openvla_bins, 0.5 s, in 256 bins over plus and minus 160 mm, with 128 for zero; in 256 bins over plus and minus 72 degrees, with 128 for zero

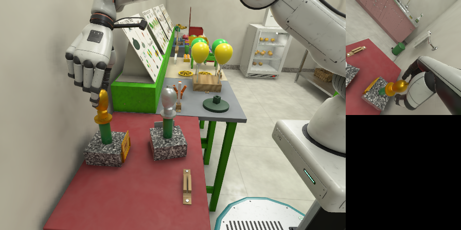R -222 -61 601, -20 83 52, -1 53 -85, 35, tips 21 27 176, 21 106 178, 9 61 105, -14 57 94, -31 55 84. Base. Camera 506, 4 -85 -52

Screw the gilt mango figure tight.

128 128 128 128 116 121 65 128 128 128 128 128 128 128 128 128 128 128 128 128 128 128 128 128 128
